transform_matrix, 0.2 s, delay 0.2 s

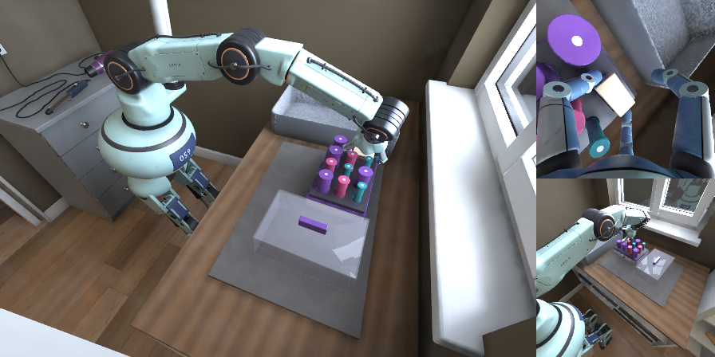R 666 134 107, -4 59 -81, 90 37 23, 79, tips 0 -46 148, 42 24 147, -41 25 147. Base. Camera 613 -547 638, -26 62 -74, 93 37 -1
matrix: -0.438 0.898 -0.035 0.666 0.717 0.373 0.589 0.134 0.543 0.233 -0.807 0.107; gripper: 0.079; thumb: 0.000 -0.046 0.148; index: 0.042 0.024 0.147; middle: -0.041 0.025 0.147
base: 0.000 0.000 0.000

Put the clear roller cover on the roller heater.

matrix: -0.438 0.898 -0.035 0.666 0.717 0.372 0.589 0.134 0.542 0.233 -0.807 0.126
